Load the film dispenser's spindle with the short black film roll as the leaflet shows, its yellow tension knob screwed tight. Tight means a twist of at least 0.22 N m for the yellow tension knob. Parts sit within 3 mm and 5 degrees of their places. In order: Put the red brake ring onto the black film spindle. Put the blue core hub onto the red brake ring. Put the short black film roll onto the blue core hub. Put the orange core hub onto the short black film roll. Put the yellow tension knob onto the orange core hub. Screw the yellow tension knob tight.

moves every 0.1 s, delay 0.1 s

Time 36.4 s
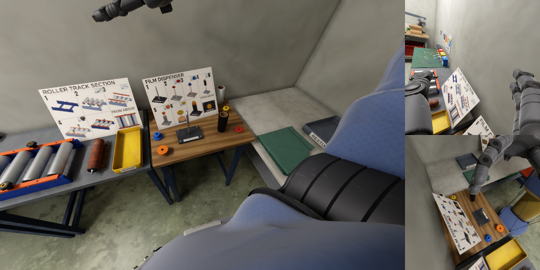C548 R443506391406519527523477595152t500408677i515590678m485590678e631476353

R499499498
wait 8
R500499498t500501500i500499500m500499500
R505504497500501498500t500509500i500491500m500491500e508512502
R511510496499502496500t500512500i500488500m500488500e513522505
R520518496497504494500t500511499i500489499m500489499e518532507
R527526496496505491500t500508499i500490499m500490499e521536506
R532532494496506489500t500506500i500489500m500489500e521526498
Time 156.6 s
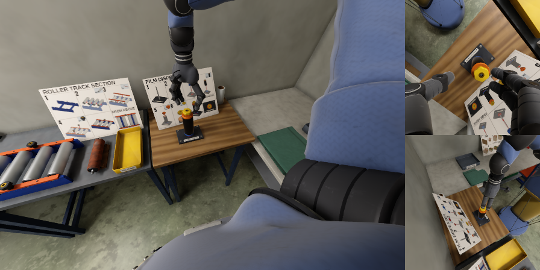C548 R487587381500600500415499553072t500452676i515546678m485546678e593475374

R509485483
R504491489
R501495494
hold
R499499499500500499500
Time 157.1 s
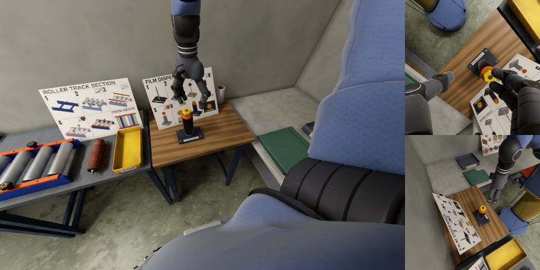C548 R491580373500600500415500553072t500452676i515546678m485546678e598472371

hold
hold
R500499498
hold
hold
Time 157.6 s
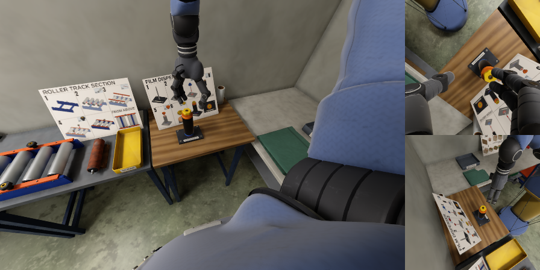C548 R491580373500600500415500553072t500452676i515546678m485546678e597472371

hold
hold
hold
hold
hold
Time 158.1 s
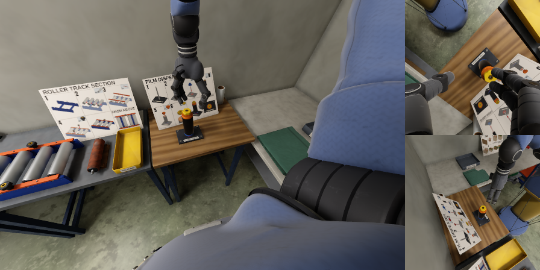C548 R491580373500600500415500553072t500452676i515546678m485546678e597472371

done
